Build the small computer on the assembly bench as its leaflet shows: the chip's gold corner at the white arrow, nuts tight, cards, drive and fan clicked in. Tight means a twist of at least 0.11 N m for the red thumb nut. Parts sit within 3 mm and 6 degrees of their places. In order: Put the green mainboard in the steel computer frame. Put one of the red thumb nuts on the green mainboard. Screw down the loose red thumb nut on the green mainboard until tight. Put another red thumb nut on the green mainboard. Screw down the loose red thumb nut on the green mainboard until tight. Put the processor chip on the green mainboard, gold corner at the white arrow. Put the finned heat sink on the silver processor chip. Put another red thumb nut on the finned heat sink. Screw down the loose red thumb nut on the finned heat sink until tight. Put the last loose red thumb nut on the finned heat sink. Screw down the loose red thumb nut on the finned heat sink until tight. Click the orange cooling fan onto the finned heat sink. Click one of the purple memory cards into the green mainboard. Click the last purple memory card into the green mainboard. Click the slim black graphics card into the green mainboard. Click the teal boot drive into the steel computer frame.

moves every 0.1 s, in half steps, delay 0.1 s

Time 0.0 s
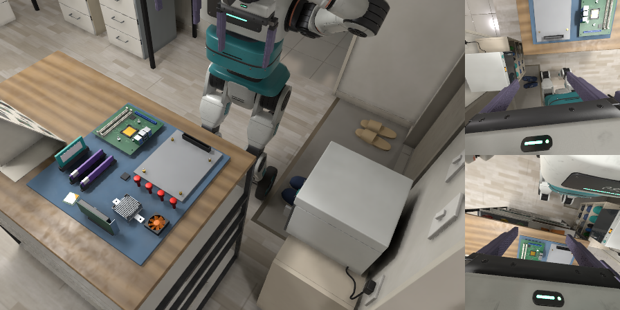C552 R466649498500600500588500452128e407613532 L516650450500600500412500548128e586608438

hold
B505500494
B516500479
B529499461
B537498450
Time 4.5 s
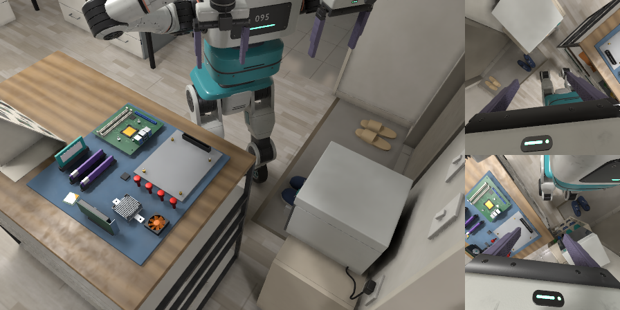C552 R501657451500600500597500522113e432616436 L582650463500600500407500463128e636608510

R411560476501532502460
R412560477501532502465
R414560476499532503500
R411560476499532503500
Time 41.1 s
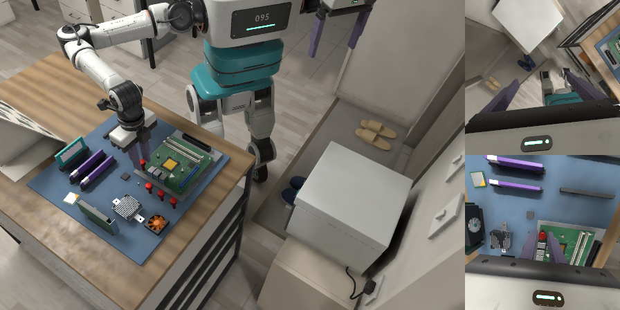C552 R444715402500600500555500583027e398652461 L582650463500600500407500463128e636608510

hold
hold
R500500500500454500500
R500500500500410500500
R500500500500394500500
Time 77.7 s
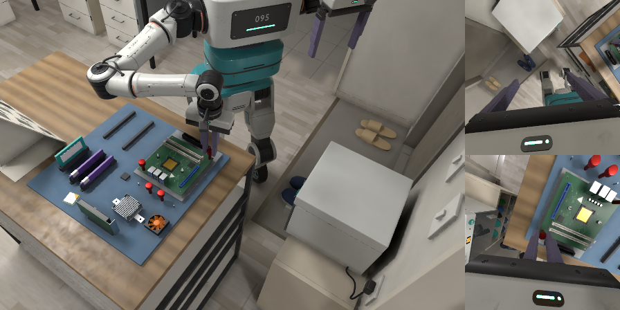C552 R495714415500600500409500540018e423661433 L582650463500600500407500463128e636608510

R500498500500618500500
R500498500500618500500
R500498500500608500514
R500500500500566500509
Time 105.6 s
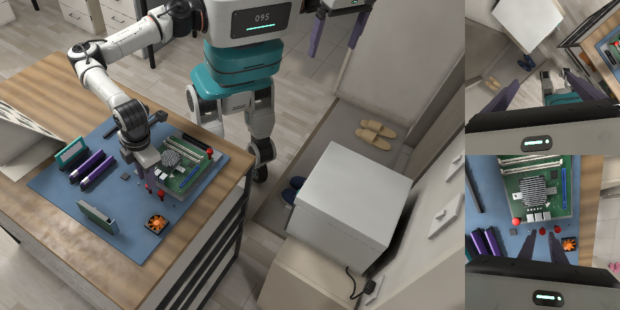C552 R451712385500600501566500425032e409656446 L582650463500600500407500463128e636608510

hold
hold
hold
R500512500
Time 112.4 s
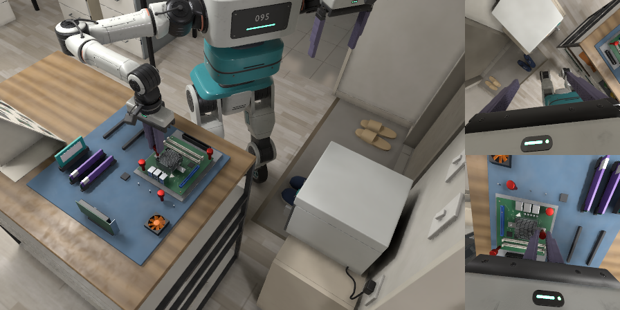C552 R454711414500600500420500560018e397649463 L582650463500600500407500462128e636608510

R499500498500608500500
R499500498498610501500
R499500498498610501500
R499500498500602500514
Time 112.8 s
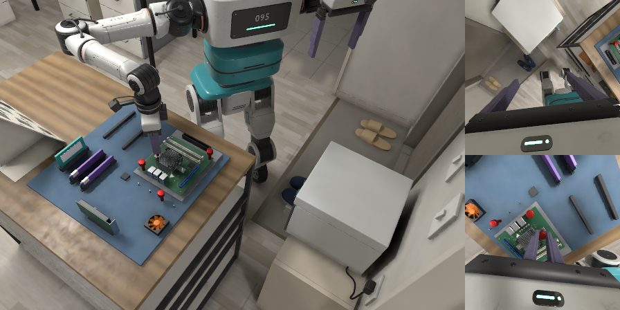C552 R454711414500600500479500598018e397649463 L582650463500600500407500462128e636608510

R499502498500562500509
R500502500500522500500
hold
hold
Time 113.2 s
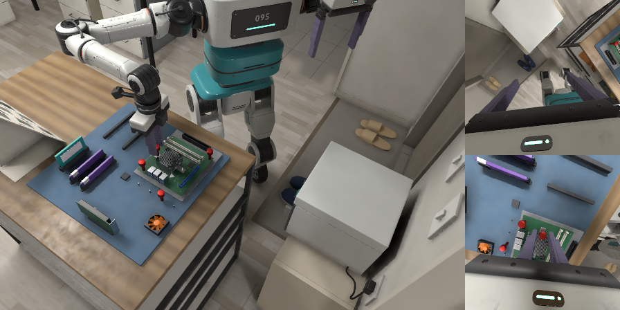C552 R454711414500600500538500592027e397649463 L582650463500600500407500463128e636608510

R500500500
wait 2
R500500500500450500500
R500500500500400500500
R500500500500384500500
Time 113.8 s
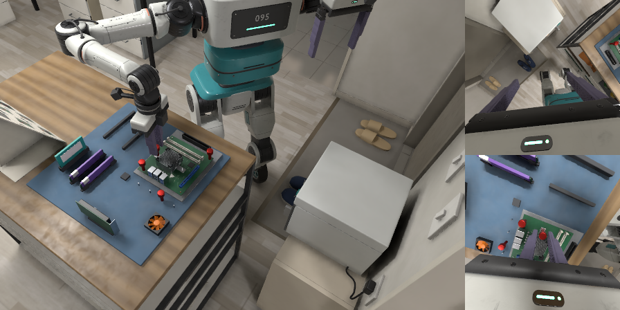C552 R454711414500600500524500597027e397649462 L582650463500600500407500462128e636608510

R500500500500384500500
R500500500500384500500
R500500500500384500500
R500500500500384500500
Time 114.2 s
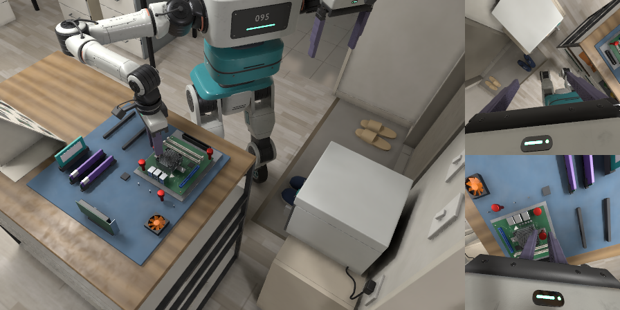C552 R454711414500600500440499580027e397649462 L582650463500600500407500462128e636608510

R500500500500384500500
R500500500499384498500
R500500500499384498500
R500500500500382500500
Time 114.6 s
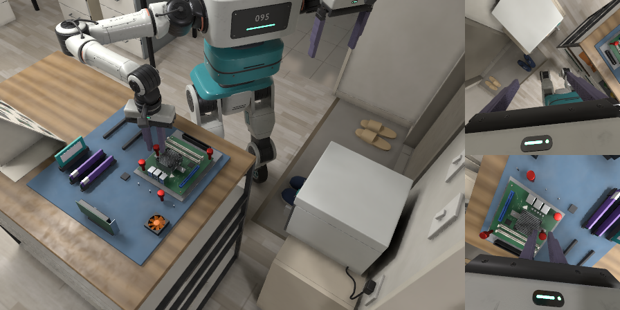C552 R454711414500600500400500504027e397649463 L582650463500600500407500462128e636608510

R500500500500382500500
R500500500500384500500
R500500500500384500500
R500500500500384500500
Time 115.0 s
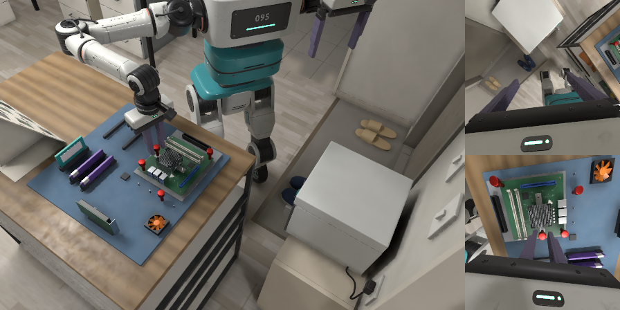C552 R454711414500600500426500433027e397649463 L582650463500600500407500462128e636608510

R500500500500384500500
R500500500500384500500
R500500500500384500500
R500500500500384500500
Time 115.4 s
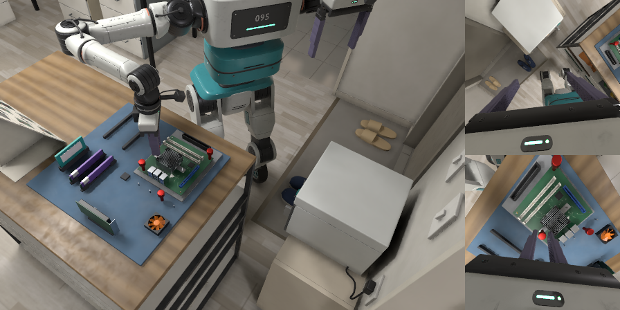C552 R454711414500600500516500401027e397649463 L582650463500600500407500462128e636608510

R500500500500384500500
R500500500500384500500
R500500500500382500500
R500500500500382500500
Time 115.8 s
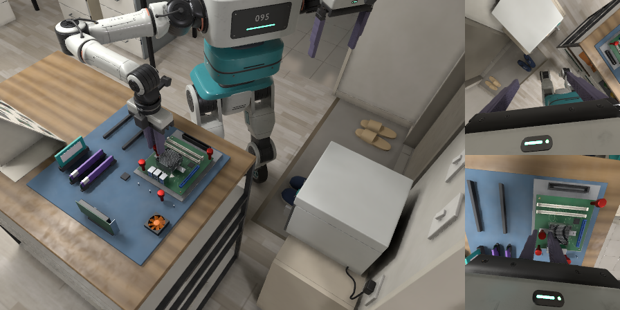C552 R454711414500600500587500450027e397649463 L582650463500600500407500463128e636608510

R500500500500384500500
R500500500498384501500
R500500500498392501473
R500500500501432502500
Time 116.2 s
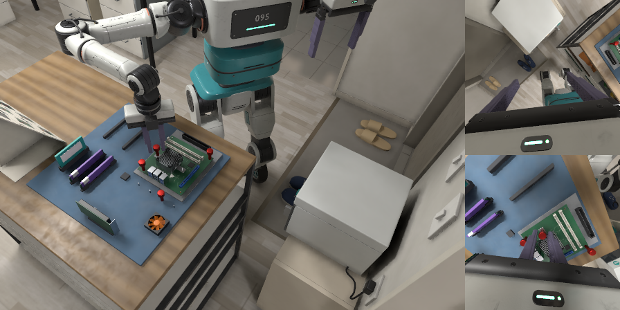C552 R454711414500600500593500536027e397649463 L582650463500600500407500462128e636608510

hold
R500500500
hold
hold
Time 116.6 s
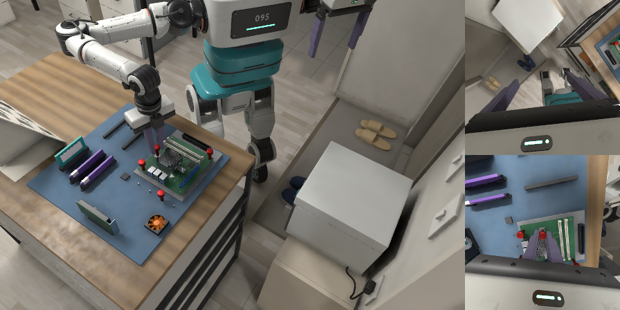C552 R454711414500600500578500562019e397649462 L582650463500600500407500463128e636608510

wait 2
R500500500500548500500
R500500500500598500500
R500500500500616500500
R500500500500616500500
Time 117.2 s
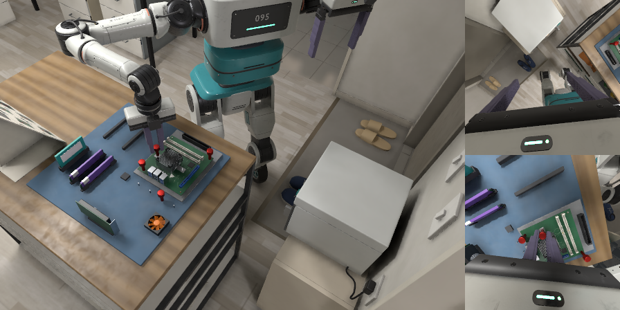C552 R454711414500600500595500530018e397649462 L582650463500600500407500462128e636608510

R500500500498616501500
R500500500498616501500
R501500502500616500500
R503500501499616498500
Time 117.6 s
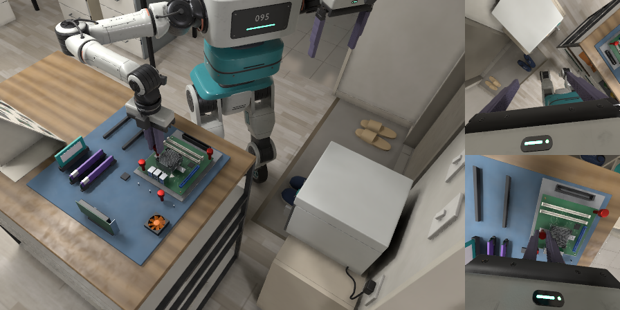C552 R454711414499600500584500445018e397649463 L582650463500600500407500463128e636608510

R503500501499616498500
R502500499499616498500
R502500499499616498500
R502500499499616498500
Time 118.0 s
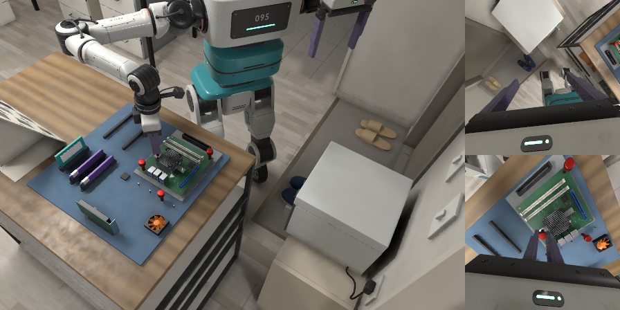C552 R454711414499600500511500401018e397649463 L582650463500600500407500463128e636608510

R502500499499616498500
R502498499499618498500
R502498499500618500500
R501498497498616501500
